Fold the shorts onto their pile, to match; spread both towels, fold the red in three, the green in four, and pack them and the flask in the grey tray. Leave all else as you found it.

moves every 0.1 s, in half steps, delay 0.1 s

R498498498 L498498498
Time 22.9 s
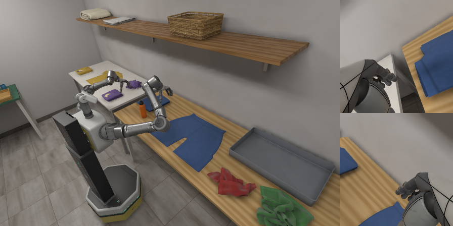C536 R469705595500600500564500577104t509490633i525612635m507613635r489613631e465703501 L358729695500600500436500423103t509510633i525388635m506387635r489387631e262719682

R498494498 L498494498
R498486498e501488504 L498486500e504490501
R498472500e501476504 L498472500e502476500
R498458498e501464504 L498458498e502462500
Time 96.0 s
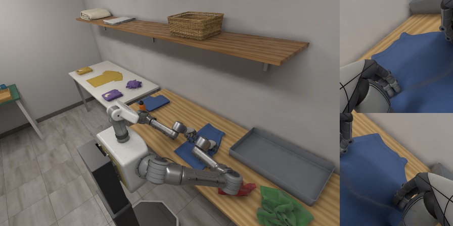C536 R550777499503600503570496572043t514523633i525582635m507582635r488582631e557719394 L520777535504600502419504442043t514478634i525418635m506419635r489418632e418727561

R498504498502500500500t499497501i500499500m500498500r500498500 Lt500502500i500501500m500502500r500502500
Rt500500501r500496500 Lt500496500i500502500r500505500
Rt501511499i500494499m500496499r500494500 L496504499502500498500t501487498i500507499m500503499r500506500
R498506498t502522495i499488498m500493498 Lt502476495i499512498m500506498
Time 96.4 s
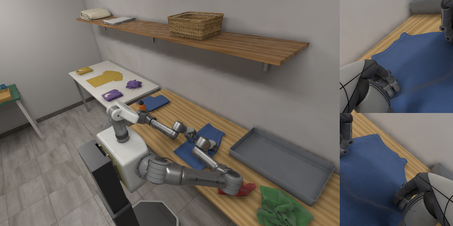C536 R550777499503600504570495572044t514521634i525582635m507581636r489580631e557719393 L520777535504600503419504442043t514479634i525419635m506420636r489421632e418727561

R498506500500500498500t503533490i498482496m499489497r500496500 L498504500t503467490i499517496m500510497
Rt503529490i499484496m499490497r500496500 Lt502473491i499515497m500510498r500503500
R500502500502500498500t501518494i499488497m500491498r500495500 Lt501483494i499512497m500509498r500505500
R498500498t499507499m500493500r500494500 L496502499500500498500t499492498i499509498m500508499r500506500
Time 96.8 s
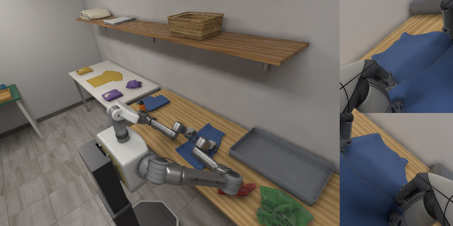C536 R550778499504600504570495572004t519548627i524567633m506571633r489574631e557719393 L520777535504600503419506442007t519453628i524431633m506427634r489426632e418728561

R499500496502500498500t498504500i499493499r500495500 Lt499494499r500505500
Rt498502500r500495500 Lt499495499i500508498r500504500
R498502498t498500500i500494499r500495500 L496504499502500500500t499495499m500507499r500504500
R498504498500502498500t498499501i500496499 L496504499502500498500t499495498
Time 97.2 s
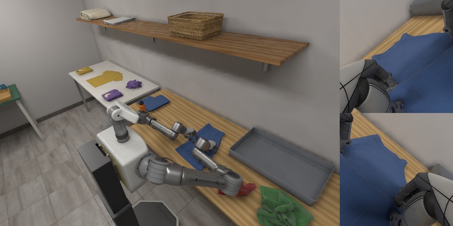C536 R550777499505600505569493572003t519548629i524566634m506568634r489568632e556720392 L520777535506600504419507442006t518454630i524432634m507430634r489430632e417728561

Rt499501500i500495499m500496499 Lt500491497i499509498m500507499r500503499
R496502497502500498500t499507498i499493498m500495499 L496504499500498498500t500486494i499512497m500508498r500503499
Rt499508498m500495499r500498500 L496504499t500486494
Rt501515494i499488496m500493498 Lt501483493i498514496m499510497r500503500
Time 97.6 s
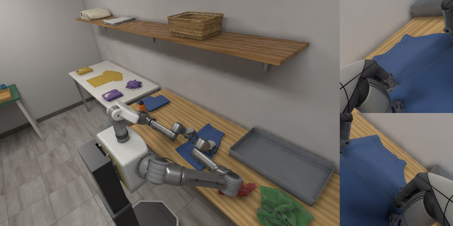C536 R550777499506600507569491571003t518546630i524565634m506566634r489566632e556721392 L520777535507600505419509442005t518454630i525434634m507431635r489433632e417728561

Rt501517492i499486495m500492497r500497500 L496504499500500500500t501482492i498514495r500503500
Rt501517492m500491497 Lt501482492i498515495m499510497r500504500
Rt501517492i499486495r500497499 Lt501481491m500510496
Rt501517492i498485495 Lt501481491
Rt501518492m499491497r500497499 Lt501481491i499516494m500510496r500503499
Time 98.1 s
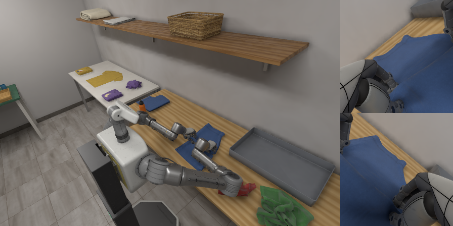C536 R550777499506600507569491571002t518547630i524565634m507566635r489564632e556721392 L520777535508600506419510442004t518454630i524434635m506432635r489435632e417729560

Rt501518492i498484495m499490497r500497499 Lt501481491
R498504498t501519491i499484494 Lt501481491m500511496
Rt501519491m500490496r500497500 Lt501480491
Rt501520491i498484494m500490496r500497500 Lt501480491r500503499
Rt501520491 Lt501480491
Rt501520491 Lt501480491
Rt502520491i498483494m500489496r500497499 Lt501480491i497516494r500504499
Rt502520490 Lt501480491
Rt502521490i498482493 Lt501480491
Rt502521490m499489495 Lt501480491
R498504498t502521490 L496502501t501480491
R498498498t502521490r500497499 L496498501t501480491
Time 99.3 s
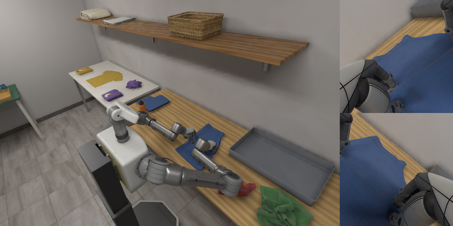C536 R550777499506600507569491571001t518547631i524565635m507565636r489561632e556721392 L520777534508600506419510442004t518453631i524434635m507432635r489436632e417729560

R498492498t502521490e503490505 L496492501t501480490m499511496e503488505
R498484498t502521490e505484505 L498484500t502480490i498517494
R498476498t502521490 L498476500t502480490
R498474498t502521490 L496474499t502479490m500511496
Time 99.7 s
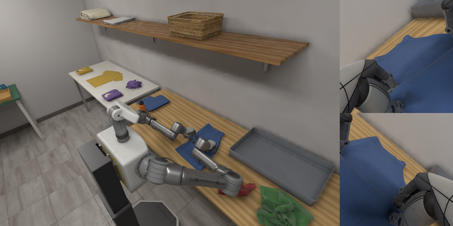C536 R550776499506600507569491571001t518547631i524565635m506564635r489560632e557719392 L520776535508600505419509442004t518453631i524434635m506433635r489437632e417727561

R498472500t502521490 L496472499t502479490
R498474500t502521490 L498474500t502479490i498518494m500511496r500502500
R498474500t502521490 L500474500t502478489i498518493m500512495r500503500
R498476500t502521490 L498476498t502478489
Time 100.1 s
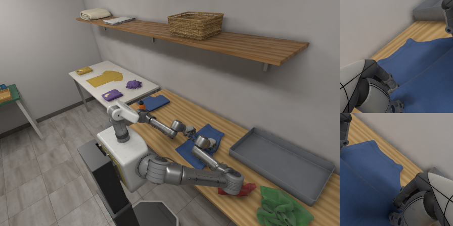C536 R550771499506600507569491571001t518547631i524565635m506564635r489559631e558716392 L519771535508600505419509442003t518454631i524434635m507434636r489438632e417725562

R498478498t502521490 L498478498t502477489
R498482498t502521490 L498482500t502477489r500502499
R498486500500500498500t502521490 L498486500t502477489i499518493
R500492500t502521490 Lt502477489
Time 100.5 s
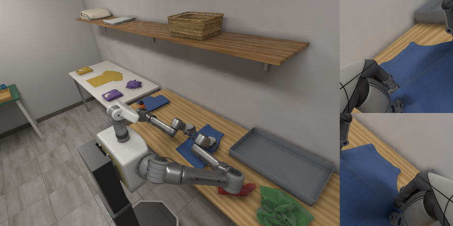C536 R550767499506600507569491571001t518547631i524565635m506564635r489559631e558714392 L520767535508600505419509442003t518454631i523435635m507434636r489439632e418723563

Rt502521490 Lt502477489
Rt502521490 L498498500t502477489r500502499
Rt502521490 Lt502477489m499512495
Rt502521490 Lt502477489
R498490500t502521490 L498492500t502477489
R498478500t502521490 L498478500t502477489
